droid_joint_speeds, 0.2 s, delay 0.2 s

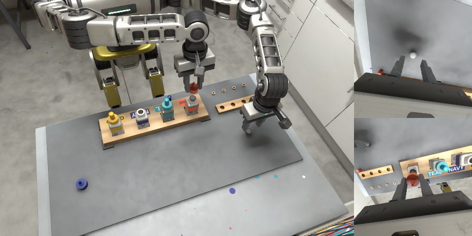R joints 110 -18 -93 58 -75 90 75, 424 162 167, 12 0 -99, 1 -100 0, 32. L joints 98 41 -103 60 -81 87 19, 565 331 66, 0 0 -100, 1 -100 0, 42. Torso joints 367. Base. Camera 869 -47 763, -50 18 -85, 31 95 2

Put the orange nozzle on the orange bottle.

[-0.16, 0.01, -0.13, 0.08, -0.09, -0.16, 0.05, 0.80, -0.13, -0.01, -0.01, -0.02, -0.03, -0.14, -0.01, 0.62, 0.000, 0.000, 0.000, 0.00]
